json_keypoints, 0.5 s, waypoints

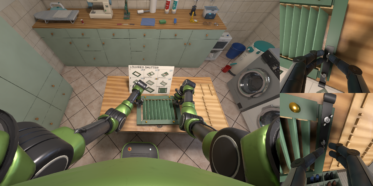R 516 -354 85, -13 -25 -96, 27 -94 21, 11, tips 0 -15 145, 12 14 147, -12 13 146. L 506 17 84, -16 -23 -96, -14 97 -21, 11, tips 0 15 145, 12 -13 147, -12 -14 147. Base. Camera 102 -1 998, 49 1 -87, 2 -100 0
{"right": {"points": [531.4, -323.8, 200.5, 511.5, -339.8, 82.2, 520.0, -368.8, 88.7], "thumb": [0.0, -14.6, 145.1], "index": [11.5, 13.7, 147.0], "middle": [-11.5, 13.1, 146.3]}, "left": {"points": [525.2, 44.4, 199.1, 503.7, 31.9, 80.7, 508.2, 1.4, 87.3], "thumb": [0.0, 15.1, 145.2], "index": [11.5, -13.3, 146.6], "middle": [-11.5, -13.7, 146.7]}, "base": [0.0, 0.0, 0.000]}

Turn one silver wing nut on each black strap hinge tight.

{"right": {"points": [494.4, -333.6, 200.9, 503.9, -357.5, 82.7, 534.3, -356.8, 89.0], "thumb": [0.0, -14.0, 145.6], "index": [11.5, 14.2, 146.7], "middle": [-11.5, 12.6, 146.4]}, "left": {"points": [487.4, 39.6, 199.8, 493.8, 15.5, 81.5, 523.5, 12.3, 87.7], "thumb": [0.0, 14.1, 145.2], "index": [11.5, -13.1, 146.8], "middle": [-11.5, -13.1, 146.8]}, "base": [0.0, 0.1, 0.000]}
